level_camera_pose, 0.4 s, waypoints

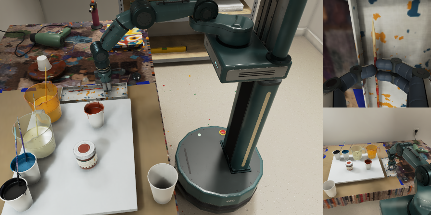R -242 832 1002, 2 98 18, 13 17 -98, 0, tips 0 -8 108, 10 5 109, -10 5 109. Camera 1624, 0 69 72, 100 -1 0
R439708500502598518513517402000t500500500i500500500m500500500

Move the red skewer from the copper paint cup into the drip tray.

R439708500502598518513517402013t500494500i500508500m500508500
